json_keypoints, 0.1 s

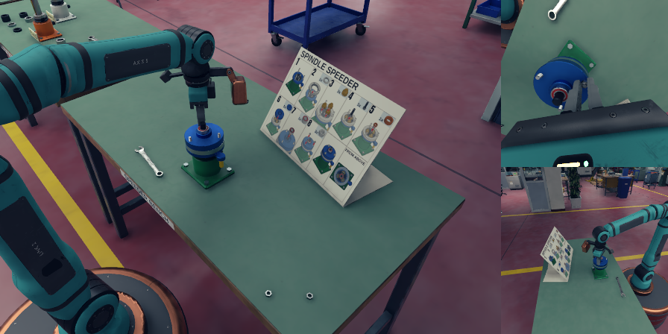R 533 156 156, 0 1 -100, 49 87 0, 12. Camera 118 -678 789, 43 61 -66, 82 -58 -1
{"arm": {"points": [533.1, 155.2, 275.9, 524.9, 141.9, 155.8, 540.8, 169.8, 156.0]}}

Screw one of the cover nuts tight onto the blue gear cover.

{"arm": {"points": [533.5, 155.7, 275.9, 520.5, 149.9, 155.9, 546.3, 161.1, 155.9]}}
